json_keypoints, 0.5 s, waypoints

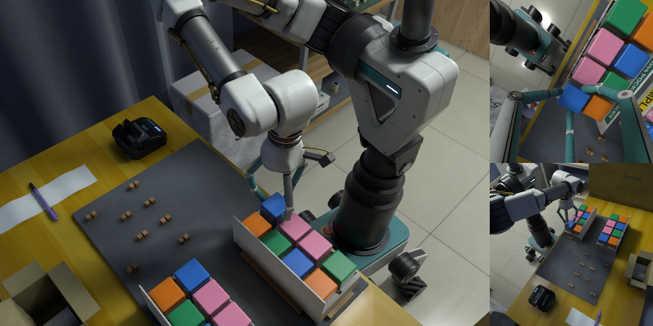R 374 21 102, -1 -1 -100, 99 16 -1, 46, tips 0 -26 199, 29 13 199, -29 13 199. Base. Camera 708 423 822, -35 -56 -75, -84 54 -1
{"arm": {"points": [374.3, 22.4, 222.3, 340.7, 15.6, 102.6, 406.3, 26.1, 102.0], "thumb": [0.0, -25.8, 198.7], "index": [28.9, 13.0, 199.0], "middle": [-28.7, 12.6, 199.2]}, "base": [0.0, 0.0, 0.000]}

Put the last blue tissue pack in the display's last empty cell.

{"arm": {"points": [373.2, 21.4, 216.3, 347.9, 16.7, 96.3, 399.1, 24.9, 96.3], "thumb": [0.0, -23.9, 197.7], "index": [25.7, 11.1, 198.0], "middle": [-24.9, 10.5, 198.2]}, "base": [0.0, 0.3, 0.000]}
